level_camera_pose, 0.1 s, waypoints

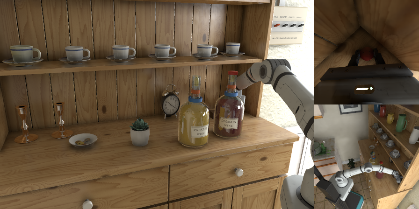R 470 503 1493, 23 77 60, 94 0 -35, 42. Base. Camera 521, 0 31 95, 100 -1 0
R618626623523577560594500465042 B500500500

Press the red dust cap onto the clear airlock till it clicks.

R618625623523577560594500465033
